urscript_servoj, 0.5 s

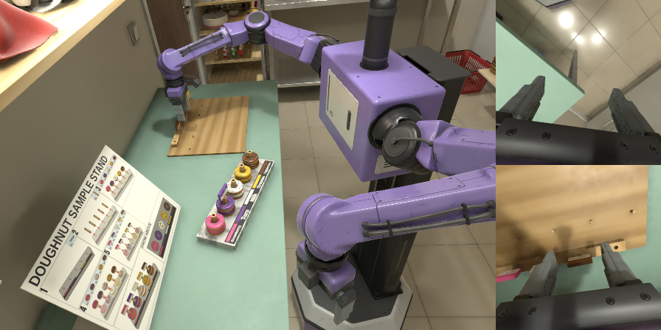R joints 112 53 56 70 -43 -95 55, 584 -428 106, -1 0 -100, 27 96 0, 64. L joints 32 125 146 127 89 89 -172, 334 440 171, 0 0 -100, -34 94 0, 94. Torso joints 778. Base. Camera 472 741 780, -7 -76 -65, -98 18 -10
servoj([1.9472, 0.9297, 0.9711, 1.2186, -0.7515, -1.6585, 0.9681]) # right
rq_move(81) # right
servoj([0.5503, 2.1788, 2.5428, 2.2163, 1.5518, 1.5555, -3.0003]) # left
rq_move(0) # left
set_torso([0.778])
set_base([0.000, 0.000, 0.0000])

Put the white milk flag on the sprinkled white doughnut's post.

servoj([1.7815, 0.8536, 0.9862, 0.7981, -0.6770, -1.6377, 0.5839]) # right
servoj([0.5507, 2.1793, 2.5410, 2.2159, 1.5520, 1.5549, -3.0015]) # left
set_base([0.000, 0.000, 0.0003])
